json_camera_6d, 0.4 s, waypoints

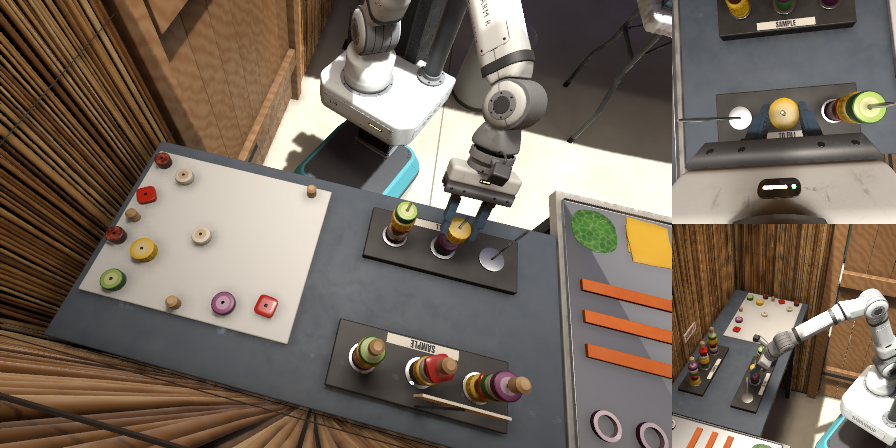R 223 10 636, -18 83 52, -97 -24 5, 40. Camera 665, 6 -45 -89
{"arm": {"position": [0.223, 0.010, 0.636], "rotation": [-0.169, 0.494, -0.853, -0.969, -0.243, 0.051], "gripper": 0.040}}

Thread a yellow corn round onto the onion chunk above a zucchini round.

{"arm": {"position": [0.221, 0.025, 0.665], "rotation": [-0.165, 0.494, -0.854, -0.968, -0.245, 0.046], "gripper": 0.054}}
